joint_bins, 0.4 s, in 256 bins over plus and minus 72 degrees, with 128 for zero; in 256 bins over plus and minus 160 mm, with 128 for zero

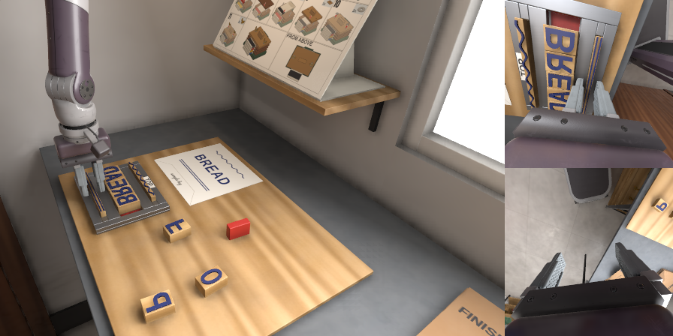R joints -26 28 11 123 0 18 26, 346 -51 287, 0 0 -100, 0 100 0, 94. L joints 98 44 64 85 0 -13 49, 30 406 50, 0 -1 -100, -53 -85 1, 23. Torso joints 890. Base. Camera 569 -28 514, -31 78 -54, 91 40 6

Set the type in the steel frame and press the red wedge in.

128 128 128 128 128 128 128 255 101 119 126 135 128 132 154 95 128 128 128 128
